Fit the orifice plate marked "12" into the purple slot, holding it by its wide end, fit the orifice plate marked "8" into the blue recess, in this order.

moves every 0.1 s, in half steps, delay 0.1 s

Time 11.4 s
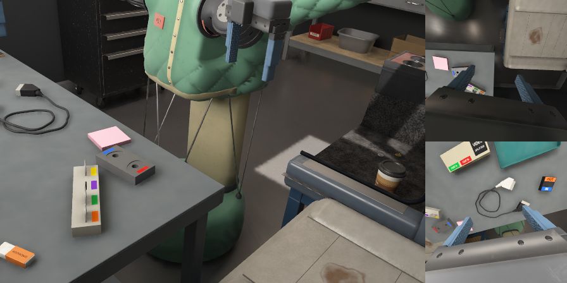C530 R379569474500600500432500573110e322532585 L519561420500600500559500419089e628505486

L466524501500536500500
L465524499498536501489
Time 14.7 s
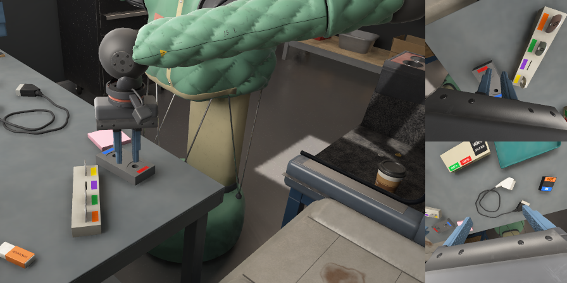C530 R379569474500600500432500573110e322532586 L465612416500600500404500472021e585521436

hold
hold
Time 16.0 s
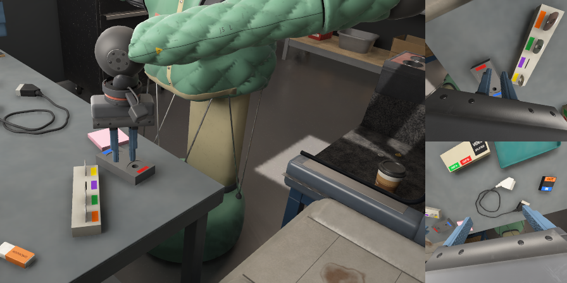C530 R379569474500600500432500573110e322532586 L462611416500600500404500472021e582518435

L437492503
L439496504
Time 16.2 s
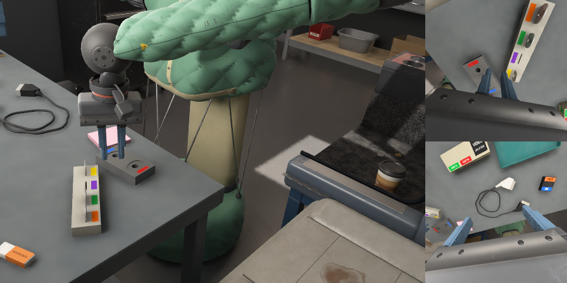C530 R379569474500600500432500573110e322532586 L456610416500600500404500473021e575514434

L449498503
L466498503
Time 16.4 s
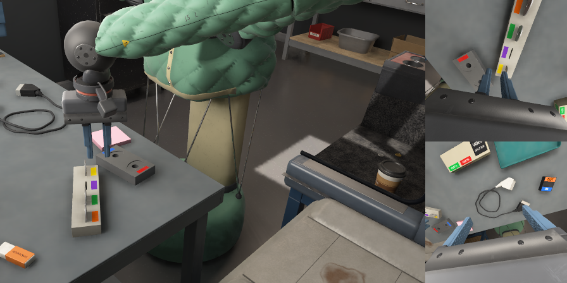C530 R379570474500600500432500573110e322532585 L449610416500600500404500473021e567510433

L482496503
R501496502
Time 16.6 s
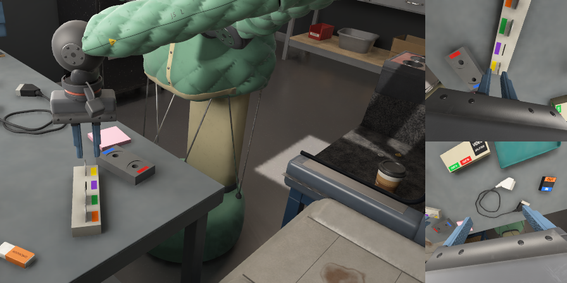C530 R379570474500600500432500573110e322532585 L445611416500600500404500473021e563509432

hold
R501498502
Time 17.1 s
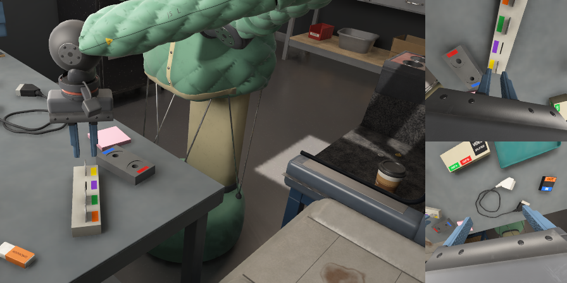C530 R379570474500600500432500573110e322532585 L444611416500600500404500473021e562508432

hold
R499496504 L499508502
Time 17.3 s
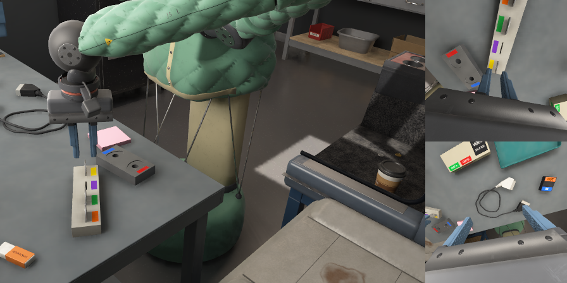C530 R379570474500600500432500573110e322532585 L444611416500600500404500473021e561508432

L498522499
L498526499
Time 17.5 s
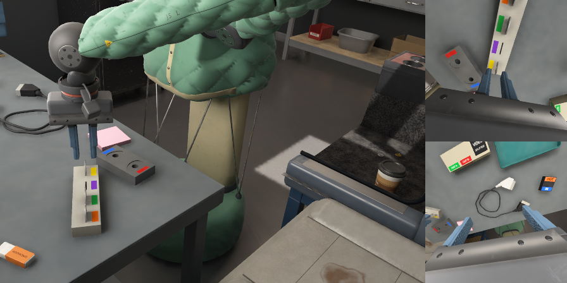C530 R379569474500600500432500573110e322532585 L444612416500600500404500473021e561509431

L499522502
R501498502 L501510502
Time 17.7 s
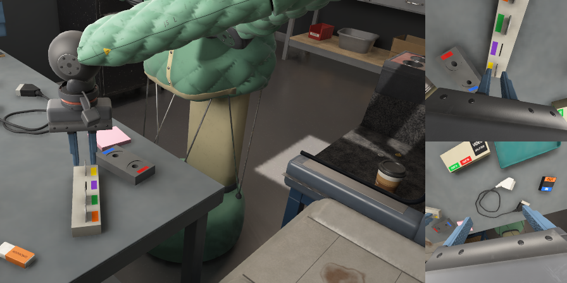C530 R379569474500600500432500573110e322532585 L444616415500600500404500473021e560510431

hold
hold
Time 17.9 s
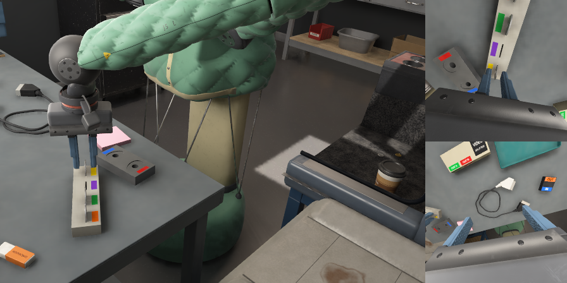C530 R379570474500600500432500573110e322532585 L444617415500600500404500473021e559510430

L499496504500500500479
hold
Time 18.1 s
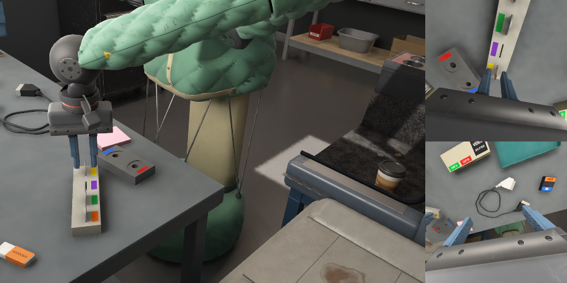C530 R379569474500600500432500573110e322532585 L444617415500600500404500473021e560510430

hold
hold
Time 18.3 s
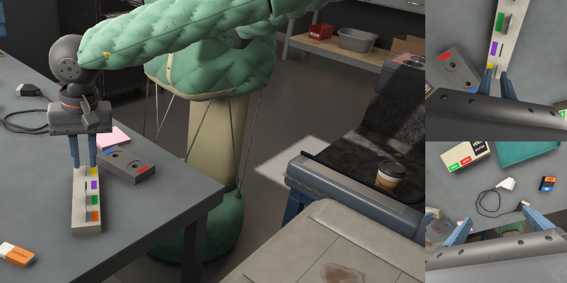C530 R379570474500600500432500573110e322532585 L444617415500600500404500473009e559510430

hold
hold
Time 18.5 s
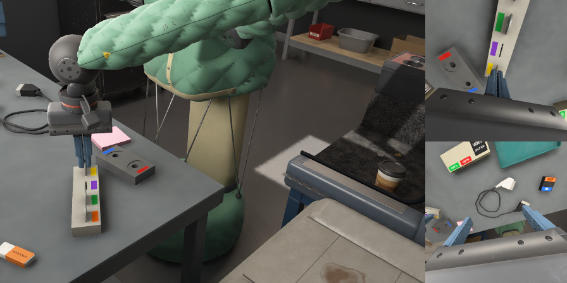C530 R379570474500600500432500573110e322532585 L444617415500600500404500473002e559510430

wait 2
L501488502
L501480502
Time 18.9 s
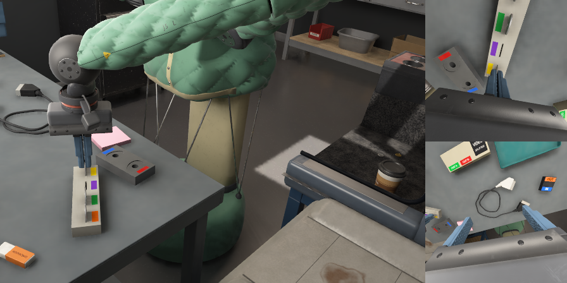C530 R379570474500600500432500573110e322532585 L444617415500600500404500473001e559510430

L501472502
L500468500
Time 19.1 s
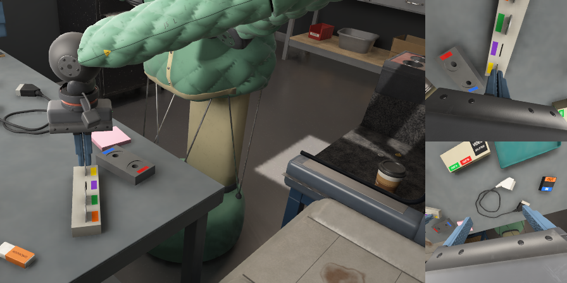C530 R379570474500600500432500573110e322532585 L444615415500600501404500473001e560510431

L503468488
L509476475
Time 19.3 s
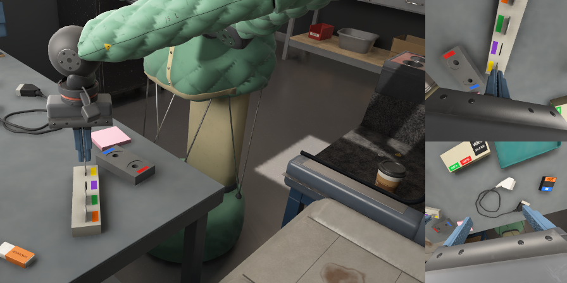C530 R379570474500600500432500573110e322532585 L444612415500600500404500473001e561509431

L512488466
L513498462
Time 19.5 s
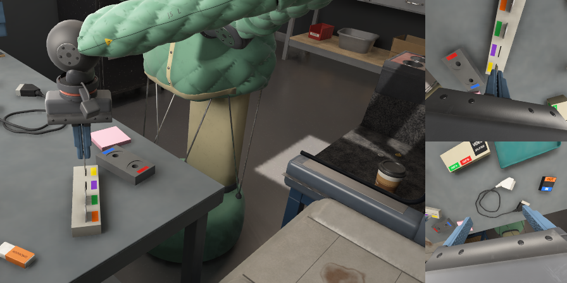C530 R379569474500600500432500573110e322532585 L445610413500600500404500473001e562509432

L511506468498500499500
L508510479
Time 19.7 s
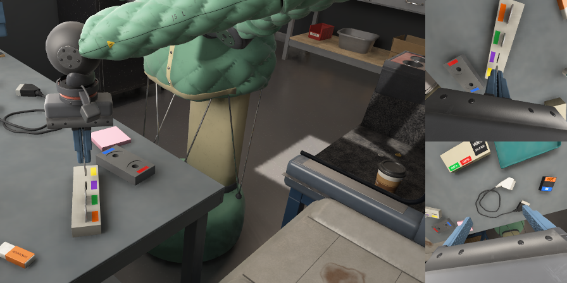C530 R379570474500600500432500573110e322532585 L446610408500600501404500473001e563510431

L503506490
hold
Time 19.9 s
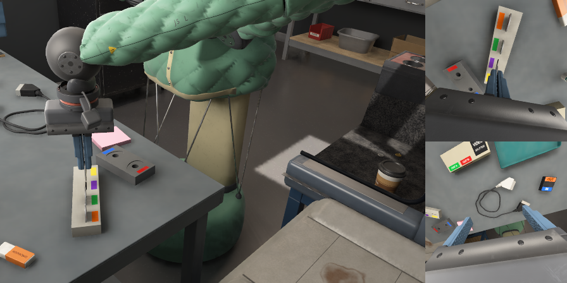C530 R379570474500600500432500573110e322532585 L447611405500600500404500473001e563511431

hold
hold
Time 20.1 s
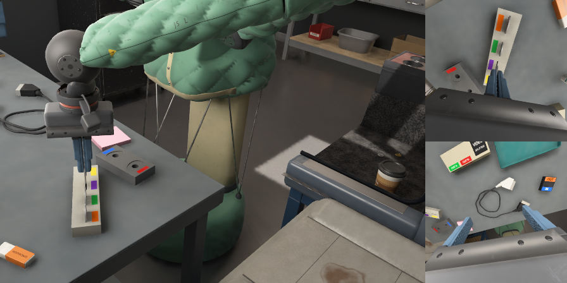C530 R379570474500600500432500573110e322532585 L447612405500600500404500473001e563511431

hold
L501498502
L502502501
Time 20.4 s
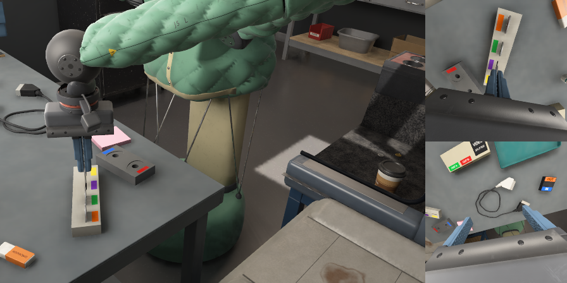C530 R379570474500600500432500573110e322532585 L447612405500600500404500473001e563511431

L502504501
L499504502
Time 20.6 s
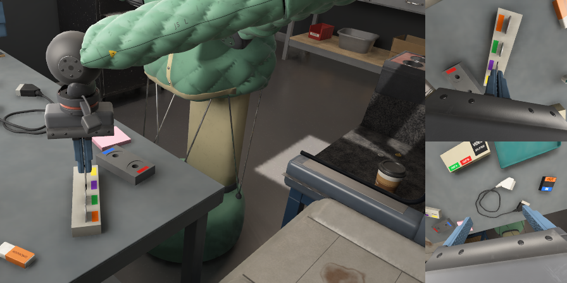C530 R379570474500600500432500573110e322532585 L447612405500600500404500473001e563511431

L499500502
L499498502
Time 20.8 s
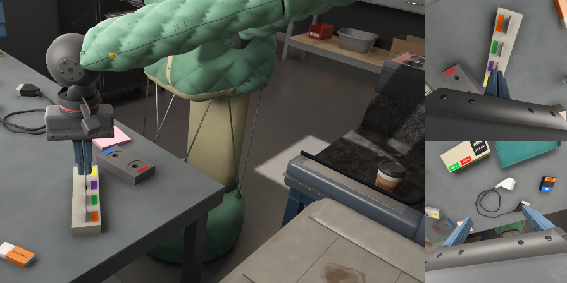C530 R379570474500600500432500573110e322532585 L447613405500600500404500473001e563512430

hold
L498496501
hold
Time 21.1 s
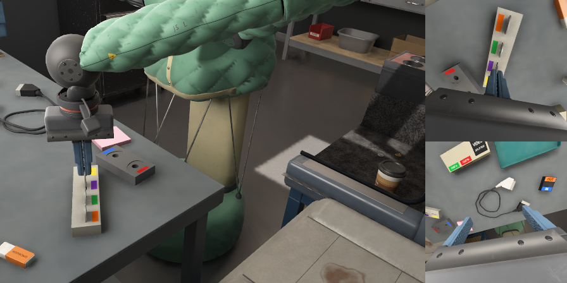C530 R379570474500600500432500573110e322532585 L447613405500600500404500473001e563512430

hold
L501500504
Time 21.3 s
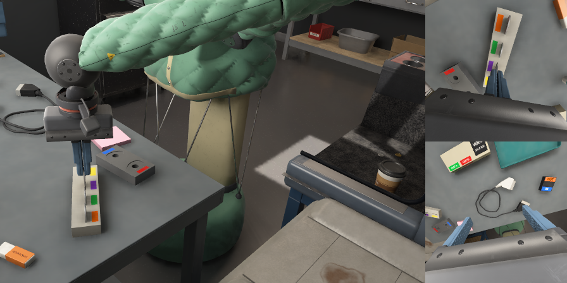C530 R379570474500600500432500573110e322532585 L447613404500600500404500473001e562512430

L501504504
L501506502
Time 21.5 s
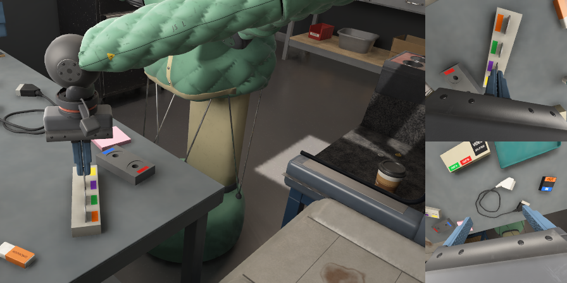C530 R379570474500600500432500573110e322532585 L447613405500600500404500473001e562512430

L501506502
L501506502
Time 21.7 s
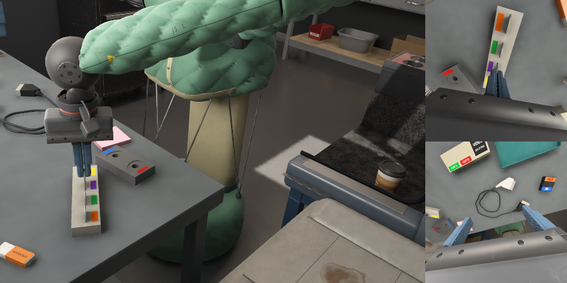C530 R379570474500600500432500573110e322532585 L447615405500600500404500473001e562512430

L501508502
L501504502
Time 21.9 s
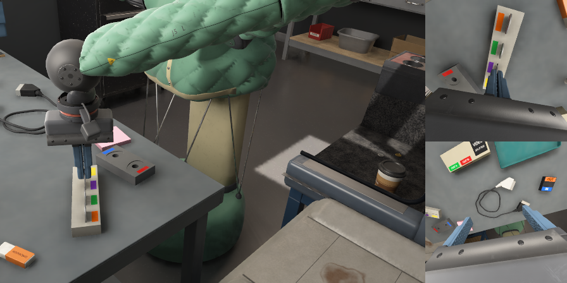C530 R379570474500600500432500573110e322532585 L447616405500600500404500473001e562512430

hold
hold
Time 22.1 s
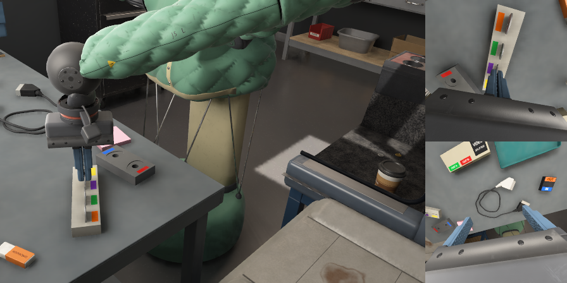C530 R379570474500600500432500573110e322532585 L447617405500600500404500473001e562513430

L501498502500500500512
hold
hold
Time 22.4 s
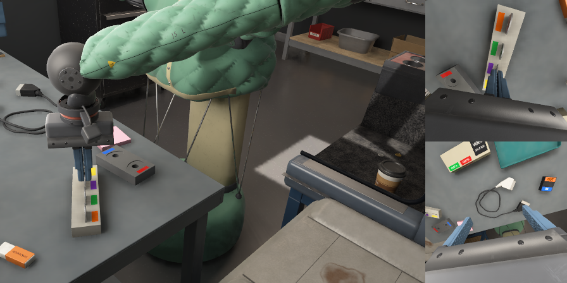C530 R379570474500600500432500573110e322532585 L447617405500600500404500473001e562513430

L501496504
L501492504
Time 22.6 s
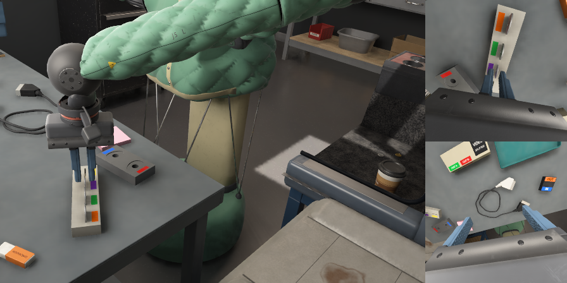C530 R379570474500600500432500573110e322532585 L447617405500600500404500473013e562513430

L501478502
L499466502500498500505
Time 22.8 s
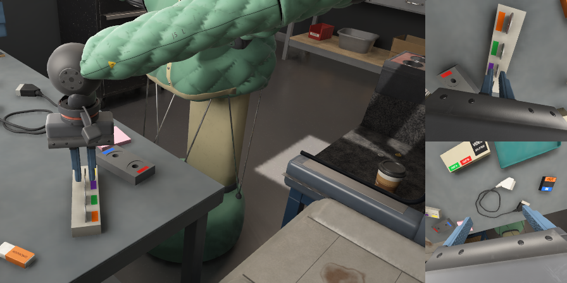C530 R379570474500600500432500573110e322532585 L447617405500600500404500473013e562513430

L500464500501490502500
L502470501503482505505
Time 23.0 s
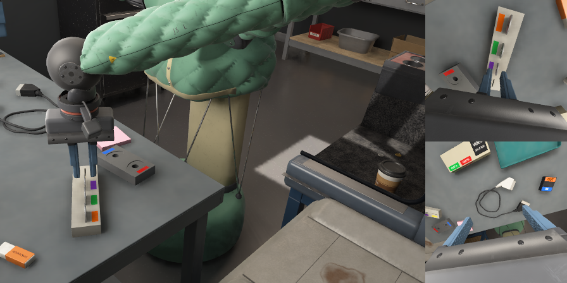C530 R379570474500600500432500573110e322532585 L447614405500600500404500473018e563512430

L504482499506476508500
L505492497507470510504
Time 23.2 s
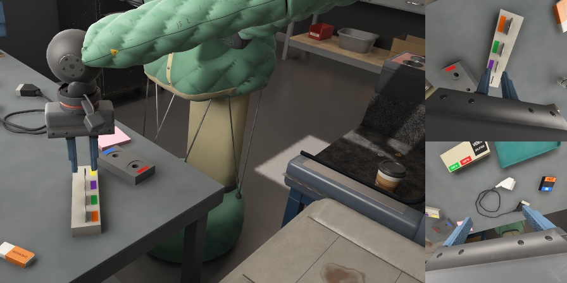C530 R379570474500600500432500573110e322532585 L447610404498600501406498466023e565512431

L505494495505466512500
L505494497505464512505
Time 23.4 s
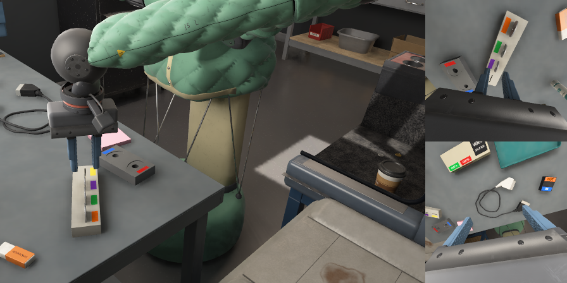C530 R379570474500600500432500573110e322532585 L448610404494600503410496456027e568514431

L507494498507464512500
L505494497507466512503
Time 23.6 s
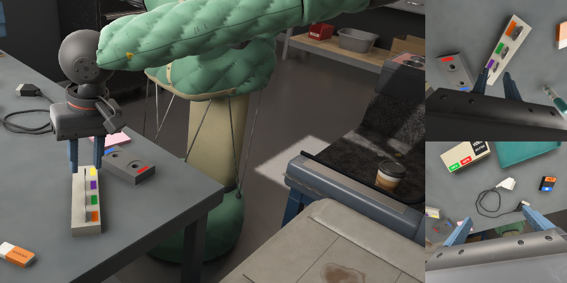C530 R379570474500600500432500573110e322532585 L448610403489599504417493444032e571515432

L505494497507466512500
L505494497507464512500
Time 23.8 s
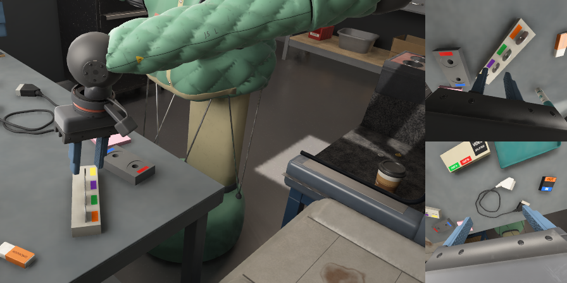C530 R379570474500600500432500573110e322532585 L449609403484599505425491434035e575517432

L505494495507464512500
L504492493507464512500
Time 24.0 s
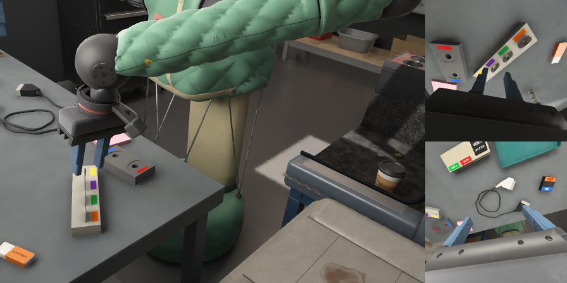C530 R379570474500600500432500573110e322532585 L449609402478598505435490425035e578520433

L505494495507464512500
L505496495507464512500
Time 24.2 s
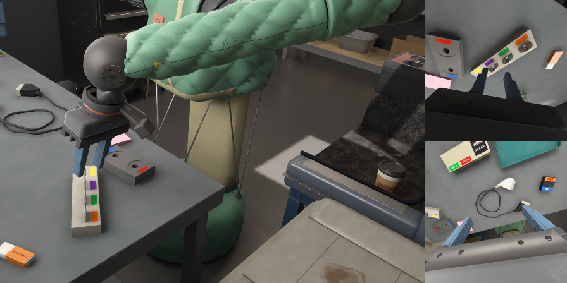C530 R379570474500600500432500573110e322532585 L450609401473596505446489416035e582522434

L508500494505466512500
L506502493505466512500
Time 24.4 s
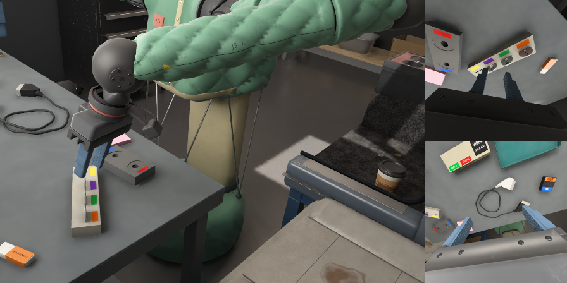C530 R379570474500600500432500573110e322532585 L450609400468595503459489409035e585524435

L508504494507464512500
L508504492507464512500
